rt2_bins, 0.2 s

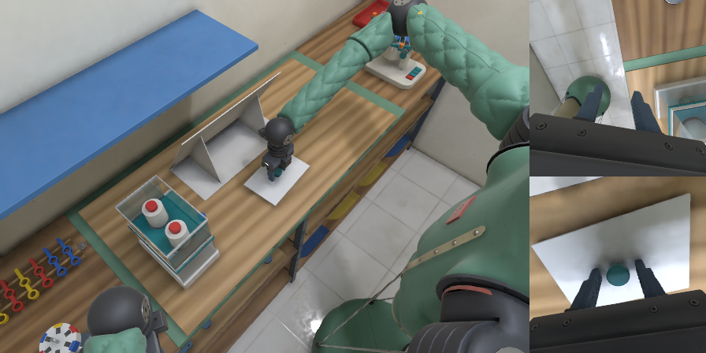R 643 -160 36, 0 0 -100, -11 -99 0, 52. L 537 458 250, 0 0 -100, 84 -54 0, 43. Base. Camera 278 432 1021, 33 -46 -82, -82 -57 0

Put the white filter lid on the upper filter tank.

0 128 128 128 128 128 128 212 128 128 128 128 128 128 154 128 128 128
